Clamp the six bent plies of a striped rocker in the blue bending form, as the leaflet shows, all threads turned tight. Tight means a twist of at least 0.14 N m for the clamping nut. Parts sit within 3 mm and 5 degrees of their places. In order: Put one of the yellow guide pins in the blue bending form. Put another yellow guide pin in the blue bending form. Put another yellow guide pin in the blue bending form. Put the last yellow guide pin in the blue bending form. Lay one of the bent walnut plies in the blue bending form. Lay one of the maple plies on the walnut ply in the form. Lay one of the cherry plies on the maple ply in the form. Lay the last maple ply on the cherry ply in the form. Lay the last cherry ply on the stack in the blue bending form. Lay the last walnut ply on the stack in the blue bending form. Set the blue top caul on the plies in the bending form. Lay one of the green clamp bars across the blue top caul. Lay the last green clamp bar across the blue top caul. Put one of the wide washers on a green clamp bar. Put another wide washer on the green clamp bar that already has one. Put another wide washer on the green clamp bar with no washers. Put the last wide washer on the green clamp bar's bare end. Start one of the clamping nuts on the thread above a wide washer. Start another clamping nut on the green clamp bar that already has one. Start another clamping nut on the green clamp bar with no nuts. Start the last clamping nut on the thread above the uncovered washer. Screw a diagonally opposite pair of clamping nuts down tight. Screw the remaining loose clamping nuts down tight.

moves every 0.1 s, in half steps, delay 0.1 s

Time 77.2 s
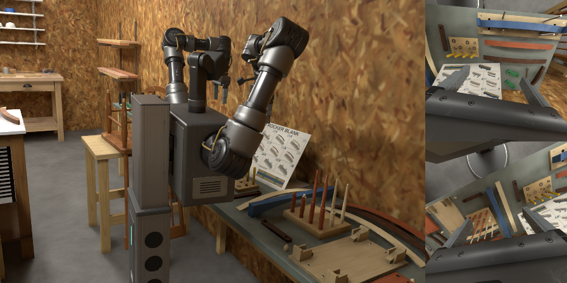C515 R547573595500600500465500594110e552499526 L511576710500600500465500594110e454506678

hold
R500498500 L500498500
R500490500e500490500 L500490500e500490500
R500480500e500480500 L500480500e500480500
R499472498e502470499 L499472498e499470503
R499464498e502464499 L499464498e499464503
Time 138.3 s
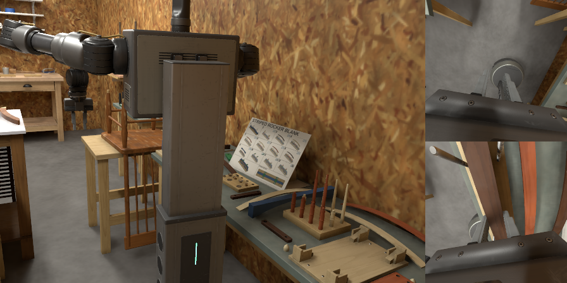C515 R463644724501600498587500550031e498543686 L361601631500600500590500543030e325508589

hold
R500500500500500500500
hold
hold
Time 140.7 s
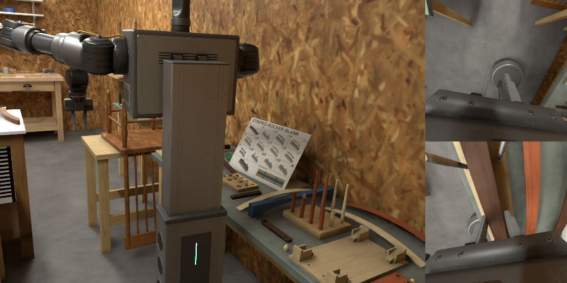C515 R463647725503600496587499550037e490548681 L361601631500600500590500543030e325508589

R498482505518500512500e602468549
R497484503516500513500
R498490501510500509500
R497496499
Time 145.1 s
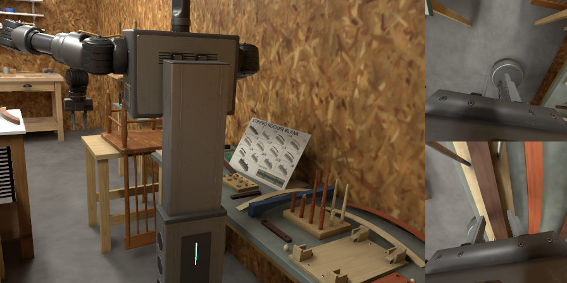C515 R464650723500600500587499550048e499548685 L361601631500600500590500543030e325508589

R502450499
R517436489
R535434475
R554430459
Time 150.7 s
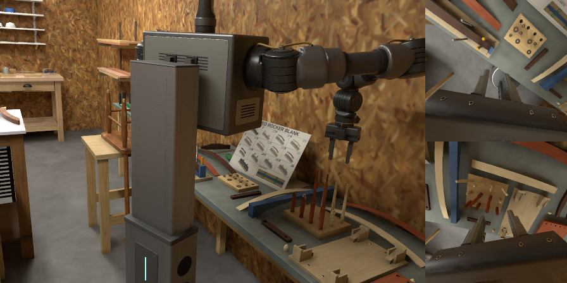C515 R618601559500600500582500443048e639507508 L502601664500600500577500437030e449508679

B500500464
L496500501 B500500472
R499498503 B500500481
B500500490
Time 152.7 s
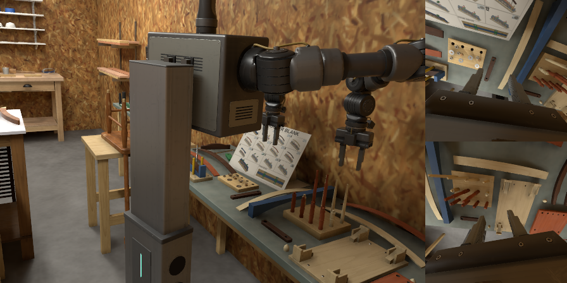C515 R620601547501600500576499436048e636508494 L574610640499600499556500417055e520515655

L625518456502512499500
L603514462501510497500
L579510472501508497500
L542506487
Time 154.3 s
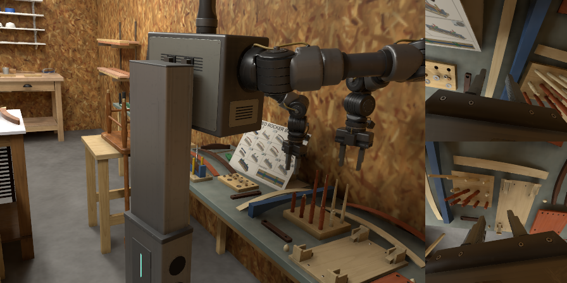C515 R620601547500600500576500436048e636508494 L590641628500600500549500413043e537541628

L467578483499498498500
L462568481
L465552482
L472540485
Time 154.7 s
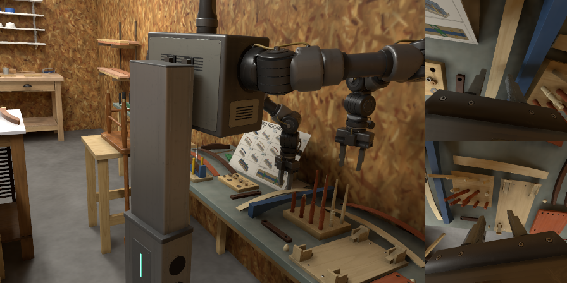C515 R620601547500600500576500436048e636508494 L583656624500600500550500413043e533550629

L486522493
hold
L500498500
hold
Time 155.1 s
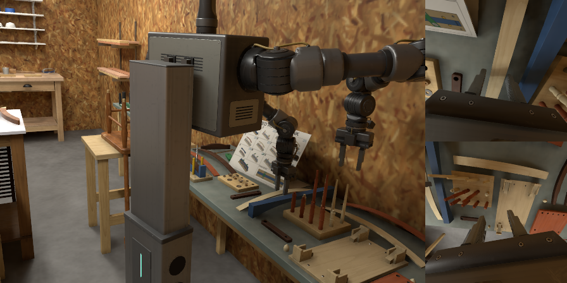C515 R620601547500600500576500436048e636508494 L581659623500600500550500413043e532552630

hold
L500500500500500500460
L500500500500500500460
L500500500500500500460
L500500500500500500468
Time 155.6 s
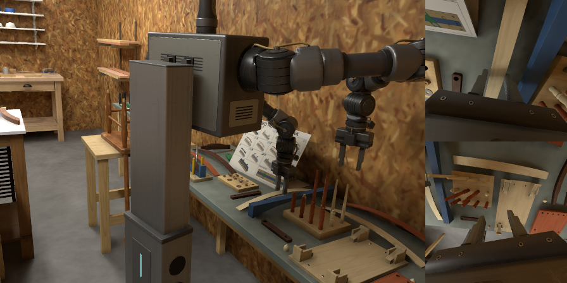C515 R620601547500600500576500436048e636508494 L581659623500600500550499413031e532552630

hold
hold
L500482500
L500450500
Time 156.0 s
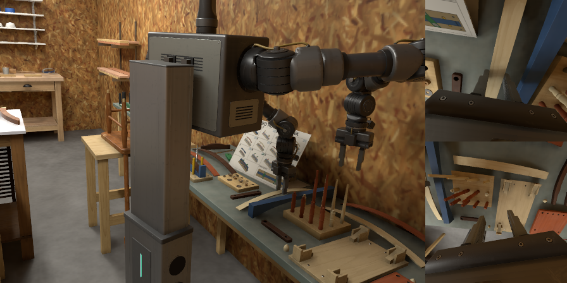C515 R620601547500600500576500436048e636508494 L581657623500600500550500413031e532551630

L492420501500504500500e497432546
L476402499500510500500
L451402501501520502500
L422408504499530503500
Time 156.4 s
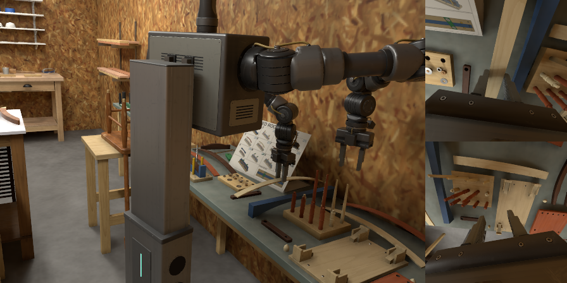C515 R620601547500600500576500436048e636508494 L577639623501600501543500410031e529536643

L401418510498534501500
L388426517498532501500
L388434528499522503500
L390442542499510503500e417442572
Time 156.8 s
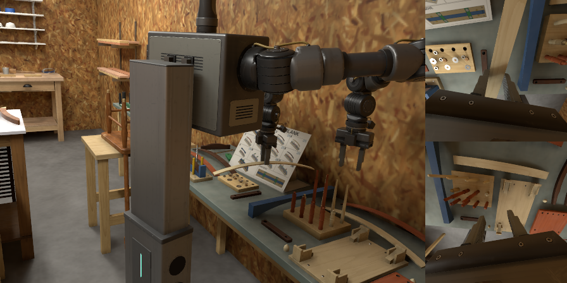C515 R620601547500600500576500436048e636508494 L555623627501600500523500403031e515521660

L392456559499496503500e407454568
L394474575499482503500e393474567
L399490591499470503500e385486562
L409496601500460500500
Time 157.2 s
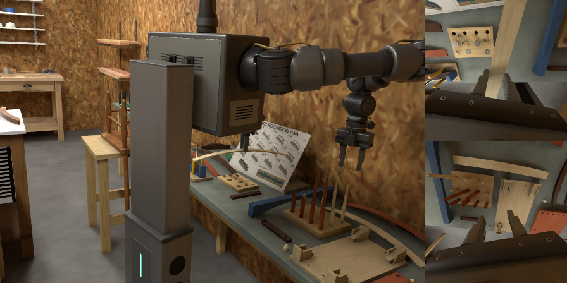C515 R620601547500600500576500436048e636507494 L533617642500600500533500406031e493515674

L418500607500450500500
L424500611500444500500
L431500612501442502500
L434502615501440502500e405500515
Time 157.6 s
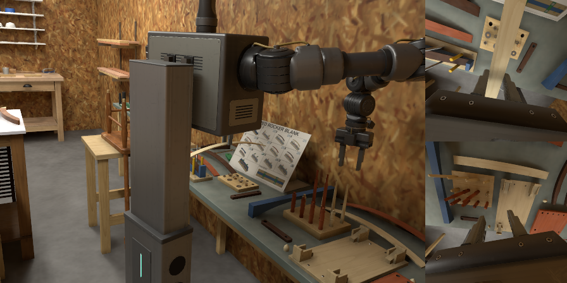C515 R620601547500600500576500436048e636508494 L517617665500600499567499425031e468515682

L435504617501438502500e419498509
L437506616502438499500
L440506617502438499500
L438510618502438499500
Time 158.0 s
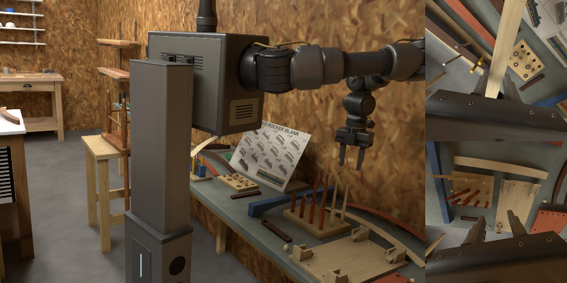C515 R620601547500600500576500436048e636507494 L504618689500600499593500463031e452516683

L440506617501440502500
L439508615501442502500
L438508618503442501500
L436508614503444501500e511518500
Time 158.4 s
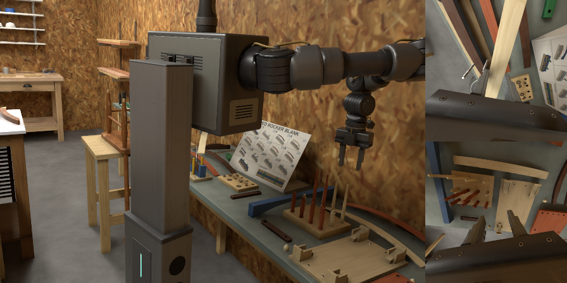C515 R620601547500600500576500436048e636507494 L490620714500600499600500505031e448519683

L434508615502446499500e529520501
L435510612500448500500e557532496
L446510597503456501500e573546499
L461510574503468503500e578558490
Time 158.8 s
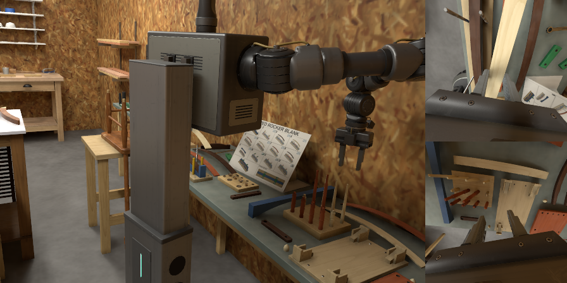C515 R620601547500600500576499436048e636508494 L477622737500600499591500542031e458526682

L480508542503482501500e560552489
L494504517
hold
hold
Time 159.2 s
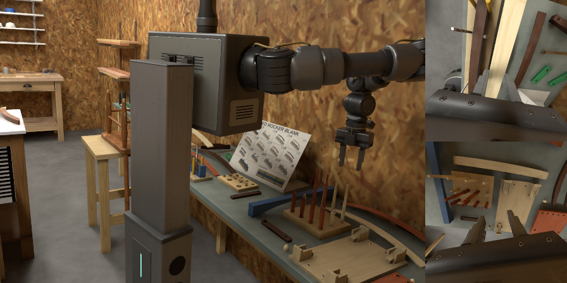C515 R620601547500600500576500436048e636507494 L474623743500600500587500549031e466533681

hold
hold
hold
hold
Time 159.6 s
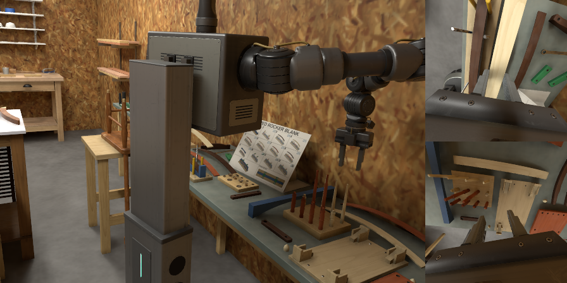C515 R620601547500600500576500436048e636508494 L474623743500600500587500549031e466533681

L502498499
hold
hold
hold
L483506474501498502500
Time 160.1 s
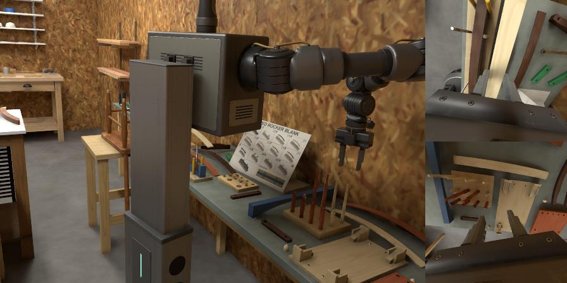C515 R620601547500600500576500436048e636508494 L474623743500600500587500549031e466533681

L466508449503498503500
L455502432505500502500
L450502423507500501500
L462514433510500504500
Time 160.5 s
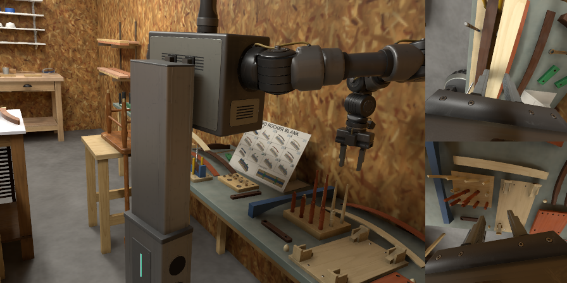C515 R620601547500600500576500436048e636508494 L467624732498600503587500550031e438526681

L481524454511500506500
L496520474507500506500
hold
hold
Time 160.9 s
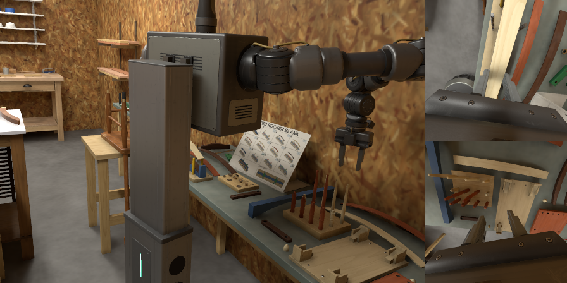C515 R620601547500600500576500435048e636508494 L463628724494599510586500550031e430526680

hold
L497500499
hold
hold
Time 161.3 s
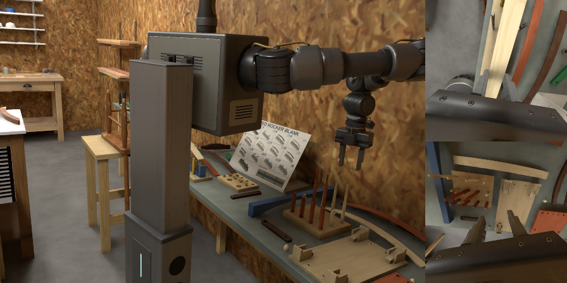C515 R620601547500600500576500436048e636508494 L463628724494599510586500550031e431526680

L502504499502502499500
L502512499
L497524499
L498534501
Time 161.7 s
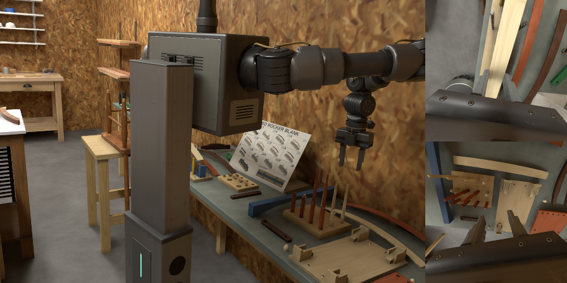C515 R620601547500600500576500436048e636508494 L463630723495599511587499550031e431528680

L500540500
L502540499
L501540497
L502534495
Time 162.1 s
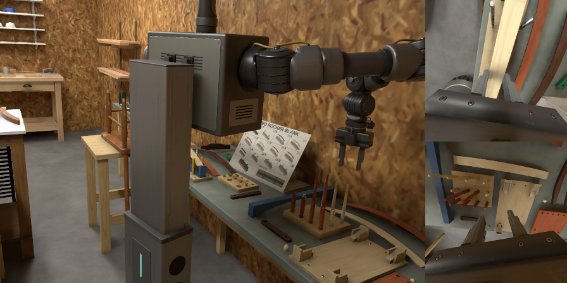C515 R620601547500600500576500436048e636508494 L463638723495599510587499550031e434533680

L505522491
L506510489
L505502491
hold
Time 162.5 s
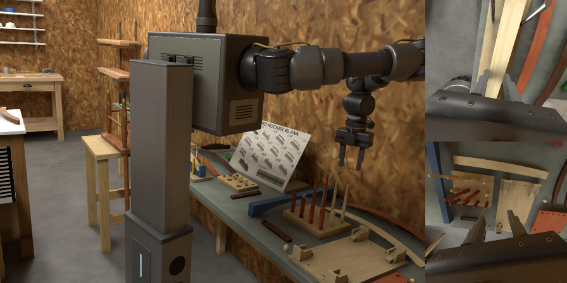C515 R620601547500600500576500436048e636508494 L464642722495599510587499549031e435534680

hold
hold
hold
hold
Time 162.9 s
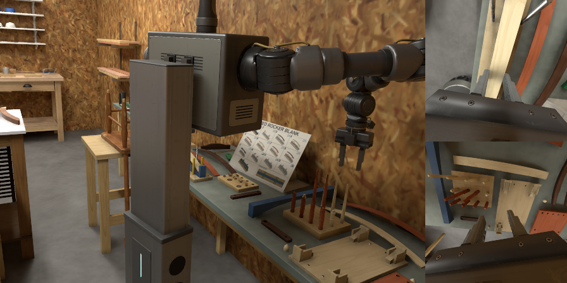C515 R620601547500600500576500436048e636508494 L464642722495599511587499550031e435534680

L497498499
hold
hold
hold
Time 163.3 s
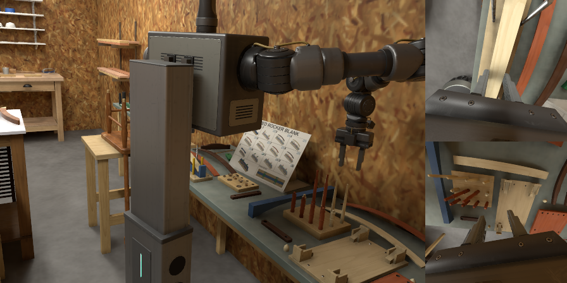C515 R620601547500600500576500436048e636508494 L464642721495599511587499550031e434534680

L501500497
L504500494
hold
L501498497
hold
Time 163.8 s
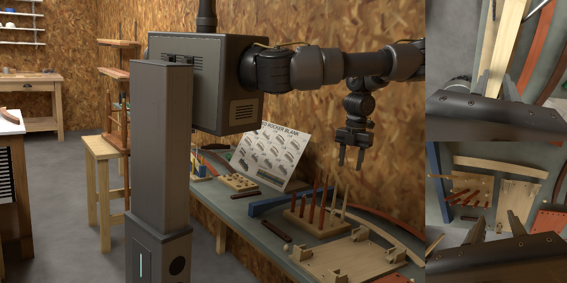C515 R620601547500600500576500436048e636508494 L465642721495599511587499550031e434534680

hold
hold
L502500495
L503500492
L503500492
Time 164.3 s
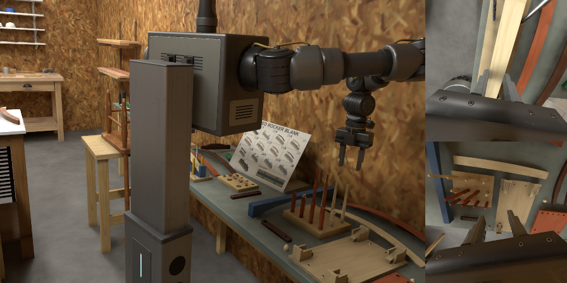C515 R620601547500600500576500436048e636507494 L464642720495599511587499550031e434534680

hold
hold
hold
L505508496495502498500
R501500497 L504518499491502495500
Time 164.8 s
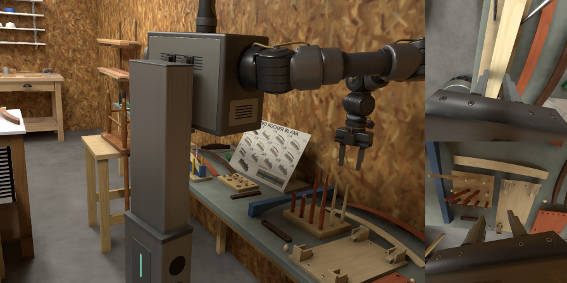C515 R620601547500600500576499436048e636508494 L464642720495599511587499550031e434534680

L502524499489502494500
R500500500 L500524500489502494500
L500522500490500496500
L500518500492500497500
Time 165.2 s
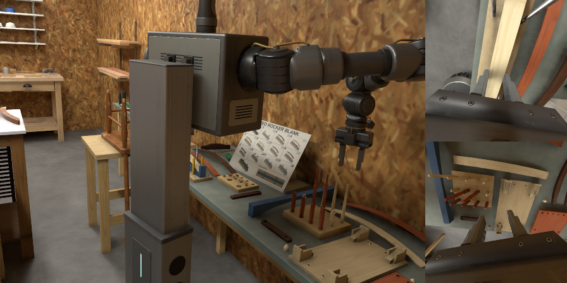C515 R620601547500600500576499436048e636508494 L464647721499600503587499550031e438538680

L500512500497502497500
hold
L502500499
hold
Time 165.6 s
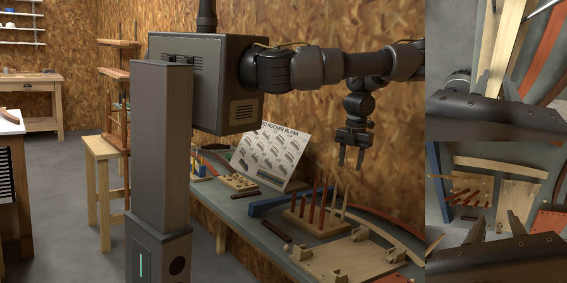C515 R620601547500600500576500435048e636508494 L464649722501600501587499550031e439540679

hold
L502500499500500500524
hold
hold
